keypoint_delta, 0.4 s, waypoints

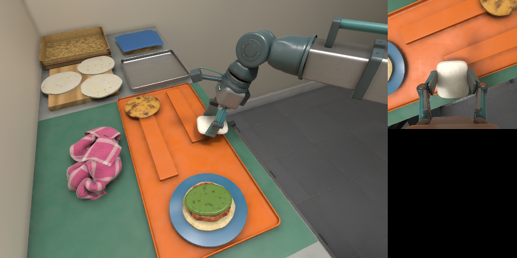R 35 441 463, -41 91 -3, -4 1 100, 64. Camera 498, -1 71 71, 100 2 0

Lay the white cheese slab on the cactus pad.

R501499501498498502498499493
